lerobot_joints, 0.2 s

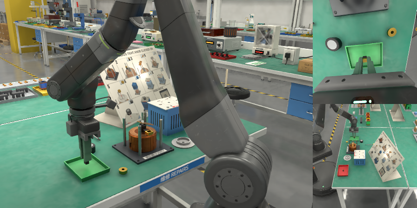R joints 10 33 96 0 51 116, 485 -143 44, 0 0 -100, -80 60 0, 12. Torso joints 347. Base. Camera 86 553 469, 25 -91 -32, -96 -26 1
{"j1.pos": 10.3, "j2.pos": 33.4, "j3.pos": 95.8, "j4.pos": 0.3, "j5.pos": 50.7, "j6.pos": 116.4, "grip.pos": 11, "t1.pos": 347.4, "forward.pos": 0.0, "left.pos": 0.0, "turn_left.pos": 0.0}

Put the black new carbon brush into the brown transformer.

{"j1.pos": 11.9, "j2.pos": 28.8, "j3.pos": 95.0, "j4.pos": 0.3, "j5.pos": 56.2, "j6.pos": 105.5, "grip.pos": 0, "t1.pos": 347.4, "forward.pos": 0.1, "left.pos": -0.1, "turn_left.pos": 0.0}
